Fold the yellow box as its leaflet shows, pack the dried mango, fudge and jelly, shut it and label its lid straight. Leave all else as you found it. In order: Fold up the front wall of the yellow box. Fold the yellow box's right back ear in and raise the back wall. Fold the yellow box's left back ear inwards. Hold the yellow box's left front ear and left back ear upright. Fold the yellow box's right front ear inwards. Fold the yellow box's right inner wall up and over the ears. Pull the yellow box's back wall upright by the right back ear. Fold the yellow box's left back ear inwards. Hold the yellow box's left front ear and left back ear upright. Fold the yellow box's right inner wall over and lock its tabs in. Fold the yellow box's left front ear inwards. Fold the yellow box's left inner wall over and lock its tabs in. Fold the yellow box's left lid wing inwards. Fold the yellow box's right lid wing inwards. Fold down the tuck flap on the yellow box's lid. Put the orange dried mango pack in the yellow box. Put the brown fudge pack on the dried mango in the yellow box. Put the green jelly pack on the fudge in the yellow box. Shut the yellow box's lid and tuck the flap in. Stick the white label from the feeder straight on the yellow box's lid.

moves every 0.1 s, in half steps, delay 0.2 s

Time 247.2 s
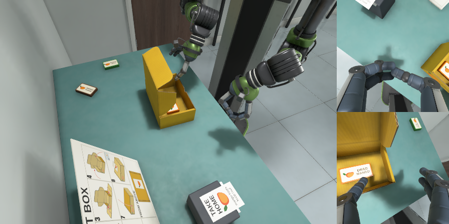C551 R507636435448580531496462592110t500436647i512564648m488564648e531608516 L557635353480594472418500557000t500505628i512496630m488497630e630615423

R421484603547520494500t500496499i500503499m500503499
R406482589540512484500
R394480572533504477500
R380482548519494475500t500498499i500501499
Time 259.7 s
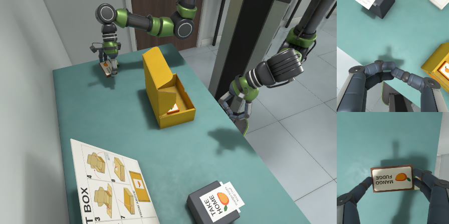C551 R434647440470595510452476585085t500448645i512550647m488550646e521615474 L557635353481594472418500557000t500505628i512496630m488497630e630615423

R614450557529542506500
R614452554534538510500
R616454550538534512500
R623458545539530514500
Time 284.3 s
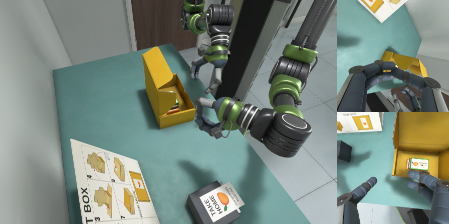C551 R532618377462587467446508584060t500458641i512537637m488536636e533616483 L523613335442571540449430550000t500505628i512496630m488497630e604606378

R466376372485474506500t500505493i500496495m500495497
R467384374483472507500t500505493i500496497m500495499
R493410383478464511500t500505495i500495500m500495500
R527448400472454512500t500505497i500495500m500495500
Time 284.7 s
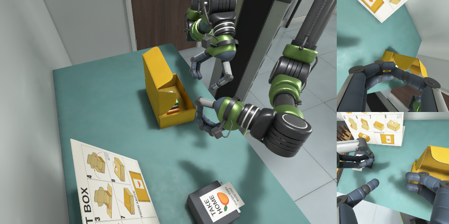C551 R527598356465582455434513574048t500465633i512531631m488530631e534613456 L523613335442571540449430550000t500505628i512496630m488497630e604606379

R569510449470454514500t500504499i500495500m500495500
R592558499473460510500t500504500i500495500m500495500
R583572527480472507500t500505500i500495500m500495500
R552556529t500505500i500495500m500495500
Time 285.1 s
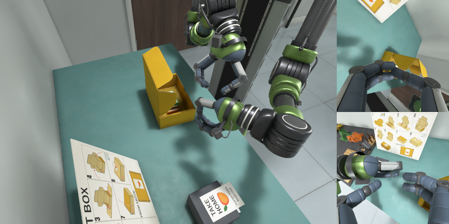C551 R535595343473572437418517554037t500470630i512526631m488524631e534613455 L523613335442571540449430549000t500505628i512496630m488497630e604606379

R524530517t500506500i500495500m500495500
R507514507t500506500i500495500m500495500
Rt500506500i500495500m500495500
Rt500506500i500495500m500495500
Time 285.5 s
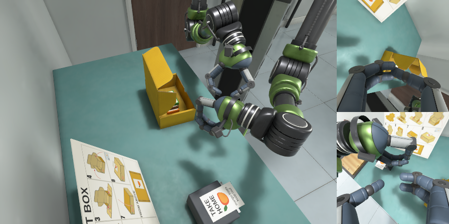C551 R542602347476569431414518548025t500477630i512520631m488518631e534615465 L523613335442571540449430550000t500505628i512496630m488497630e604606379

Rt500506500i500495500m500495500
Rt500505500i500495500m500495500
Rt500506500i500495500m500495500
Rt500506500i500495500m500495500
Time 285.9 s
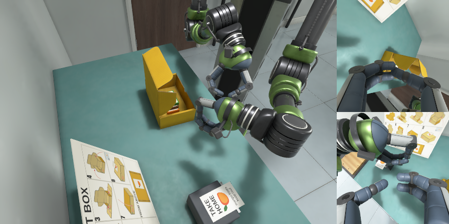C551 R542602347477569431414518547013t500484630i512514631m488513631e534615465 L523613335442571540449430550000t500505628i512496630m488497630e604606379

Rt500506500i500495500m500495500 L500498503
R500498503t500506500i500495500m500495500
Rt500506500i500495500m500495500
Rt500501499i500499499m500499499
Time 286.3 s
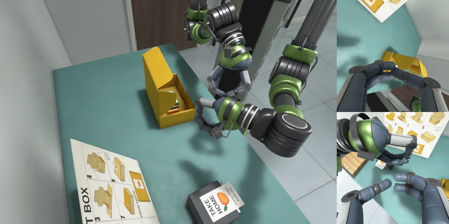C551 R542602346477569431414518547000t500491630i512508631m488507631e534615465 L523613335442571540449430550000t500505628i512496630m488497630e604606379

Rt500503498i500497499m500497499
Rt500504497i500496498m500496498
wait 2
R500494503t500501500i500500501m500499500 L500494503
R500480503e500482500 L500480503e499480498
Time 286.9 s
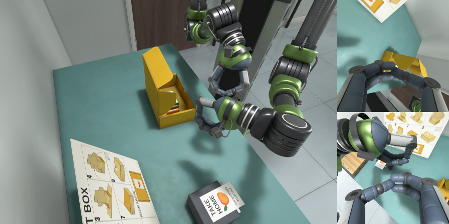C551 R542602347477569431414518548000t500495628i512504629m488503630e534615465 L523613335442571540449430550000t500505628i512496630m488497630e604606379

R500462503i500499500e500464500 L500462503e499462498
R501450502i500499500e500448500 L500448503e499448498
R502450503i500499499e498448501 L500448503e499446498
R502460503e500458500 L501460504e499458498
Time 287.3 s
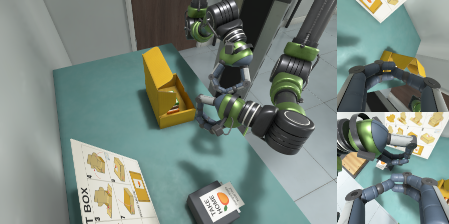C551 R542597347477569431414518547000t500494629i512504630m488504630e534610465 L523608335442571540449430550000t500505628i512496630m488497630e604602379

hold
hold
hold
hold
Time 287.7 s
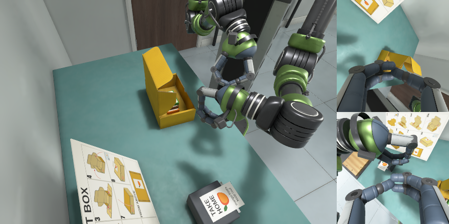C551 R542593347477569431414518548000t500494629i512504630m488504630e534605465 L523604336442571540449430550000t500505628i512496630m488497630e604596379

hold
R500498503 B500500498
B500500491
B499500478
B498500463
B498500449
